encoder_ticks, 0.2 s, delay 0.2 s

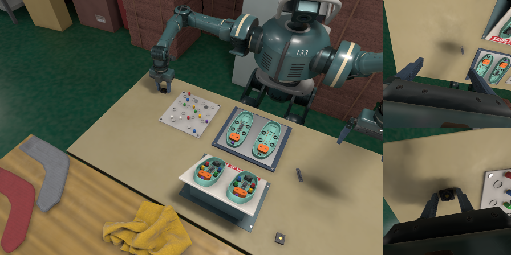R joints 79 95 -82 110 -90 87 8, 338 -476 16, -1 0 -100, -14 99 0, 44. L joints -31 139 39 78 130 -96 19, 471 342 271, -1 -1 -100, 0 -100 1, 110. Torso joints 262. Base. Camera 1094 148 897, -54 -33 -77, -52 86 -1
2949,3123,1112,3304,1024,3039,2135,44,1700,3626,2489,2933,3533,958,2262,110,262,0,0,2048

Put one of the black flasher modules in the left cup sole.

2949,3123,1112,3304,1024,3039,2135,21,1700,3626,2489,2933,3533,958,2262,110,262,0,0,2048
